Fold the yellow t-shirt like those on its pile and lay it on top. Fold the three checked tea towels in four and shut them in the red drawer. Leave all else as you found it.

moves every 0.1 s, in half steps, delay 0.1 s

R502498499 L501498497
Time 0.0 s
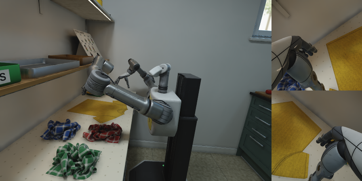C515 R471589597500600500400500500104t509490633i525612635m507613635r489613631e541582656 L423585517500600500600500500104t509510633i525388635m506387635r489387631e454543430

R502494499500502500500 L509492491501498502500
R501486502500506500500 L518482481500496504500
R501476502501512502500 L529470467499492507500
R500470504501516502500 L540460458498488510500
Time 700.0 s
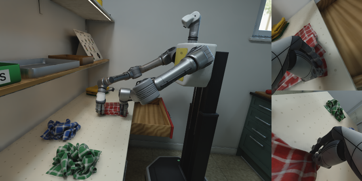C515 R439622516491600498509499400000t519551632i529560636m506559635r488553632e501553600 L484625522499600502513502401007t517460634i525438635m506437635r489436632e514547419

R503504479t503529483 L510502482i500499500
R505502487t503529483 L508502490500498500500t499506501
R502500495t503529483 L506502495
R502498499t503529483
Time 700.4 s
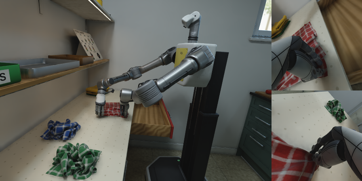C515 R439623512491600498510499401000t519551632i529560636m506559635r488553632e501554596 L485625519499600502516502401008t517461634i525438635m506437635r489436632e517548415

R502496499502500499500t503529483 Lt499506501i500499501
Rt503529483
Rt503529483
Rt503529483
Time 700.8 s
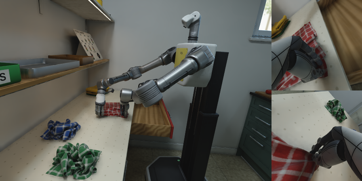C515 R439623512491600499510500401000t519551632i529560636m506559635r488553632e501554595 L485625519499600502516502401009t516462634i525438635m506437635r489436632e517549415

Rt503529483 Li500498500
R502500504t503529483 Lt499505501
Rt503529483 Lt499505502
Rt503529483 Lt499504501r500501500
Rt503529483 Lt500497500i500502500m500501500r500504500
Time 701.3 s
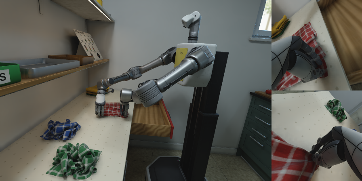C515 R439623512492600499510500401000t519551632i529560636m506559635r488553632e501554595 L485625519499600502516502401009t516462634i524437635m506437635r489436632e517549415

Rt503529483 Lt501493498i500505499m500502500r500506500
Rt503529483 Lt500494498
Rt503529483 Lt500496499r500504499
Rt503529483 Lt500499500i500502500
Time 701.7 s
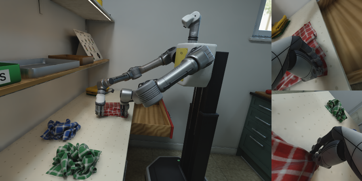C515 R439623512492600499510500401000t519551632i529560636m506559635r488553632e501554595 L485625519500600502516502401002t517457633i525439635m506438635r489442632e517549415

Rt503529483 Lt499501500i500501500
Rt503529483 L504502498
R502498499t503529483 L505502496
R503498497t503529483 L507502492t499501501
R501500493t503529483 L510502489498498501500t499502501
R500500491t503529483 L512502488i500501500
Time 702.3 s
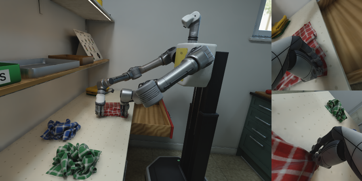C515 R439623512492600499510500401000t519551632i529560636m506559635r488553632e501554595 L485625518499600502516502401003t517458633i525439635m506439635r489443631e518549414

R502500490498500501500t503529483 L510502489r500501500
R503500492t503529483 L510502489499500498500i500501500
R502500495t503529483 L509502491
R500498496t503529483
